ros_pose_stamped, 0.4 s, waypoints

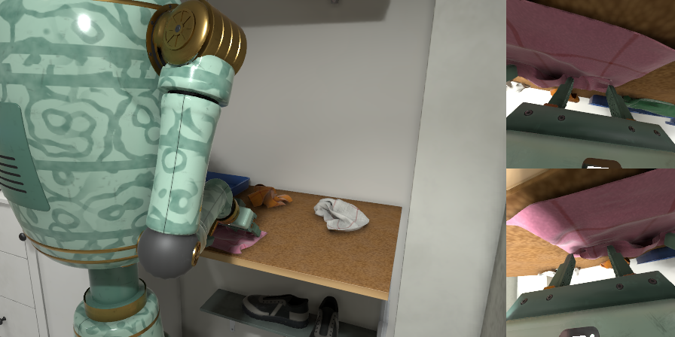R 359 -72 22, 74 10 -67, -13 99 0, 60. L 335 91 23, 74 10 -67, -14 99 0, 60. Base. Camera -384 -652 440, 77 58 -25, 60 -80 1
right_pose: {position: {x: 0.3585, y: -0.0720, z: 0.0224}, orientation: {x: -0.060, y: 0.911, z: 0.030, w: 0.408}}
right_gripper: {position: 0.0599}
left_pose: {position: {x: 0.3354, y: 0.0911, z: 0.0227}, orientation: {x: -0.063, y: 0.911, z: 0.027, w: 0.406}}
left_gripper: {position: 0.0602}
base: {forward: 0.0000, left: 0.0000, turn_left: 0.000}

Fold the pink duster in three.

right_pose: {position: {x: 0.3621, y: -0.0683, z: 0.0264}, orientation: {x: -0.061, y: 0.919, z: 0.028, w: 0.388}}
left_pose: {position: {x: 0.3391, y: 0.0927, z: 0.0265}, orientation: {x: -0.064, y: 0.920, z: 0.024, w: 0.387}}
base: {forward: 0.0000, left: 0.0001, turn_left: 0.000}
